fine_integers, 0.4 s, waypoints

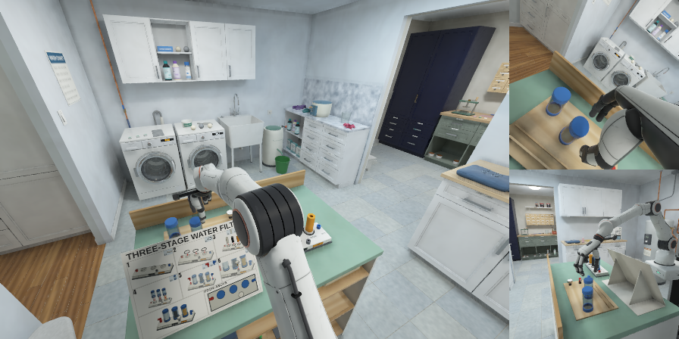R 769 248 1028, -1 0 -100, 94 33 -1, 68, tips 21 22 177, 34 110 178, 9 111 178, -14 58 94, -31 56 84. Base. Camera 32 139 1644, 86 -18 -48, -20 -98 0
76905,24843,102828,-18101,-25639,75,6765,2085,2188,17668,3390,11048,17825,892,11119,17789,-1373,5761,9359,-3062,5553,8427,0,0,0

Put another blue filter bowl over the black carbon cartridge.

77738,27295,102101,-15820,-27061,-183,6756,2097,2155,17671,3390,11067,17827,891,11123,17785,-1376,5766,9376,-3024,5639,8346,3,0,0
